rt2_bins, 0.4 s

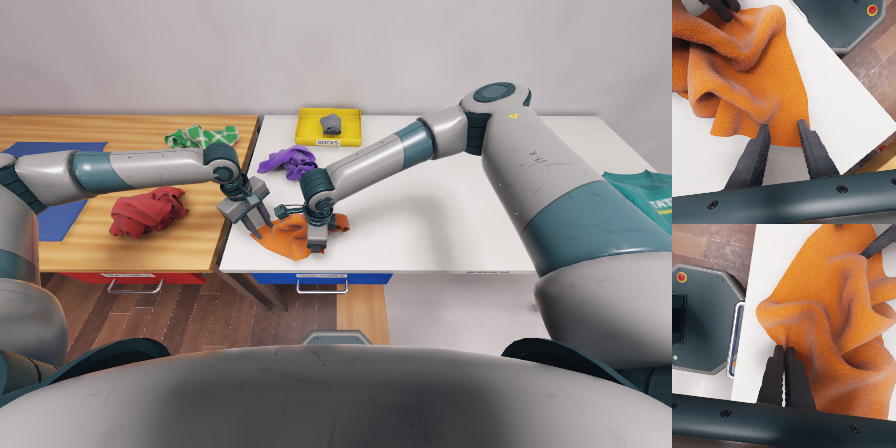R 431 64 817, -1 11 -99, 100 4 0, 4. L 489 230 824, -6 -9 -99, -81 58 -1, 40. Base. Head 0 57. Camera 125 2 1427, 54 0 -84, 0 -100 0

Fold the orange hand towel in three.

0 128 128 128 128 128 128 255 128 125 123 128 128 128 176 128 128 128 128 128
